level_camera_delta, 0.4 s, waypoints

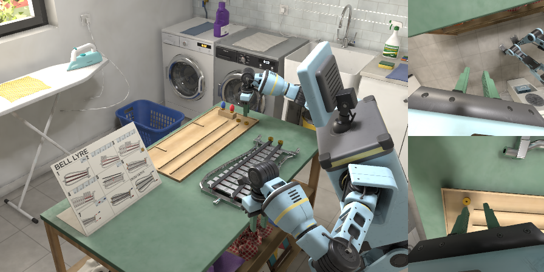R 228 1045 1989, 1 100 -2, -32 -1 -95, 33. L 177 948 1018, -1 100 1, 89 0 46, 29. Base. Camera 1145, 0 51 86, 100 0 0

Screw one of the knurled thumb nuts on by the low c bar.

R464536557502486501500 L500500500 B500500500
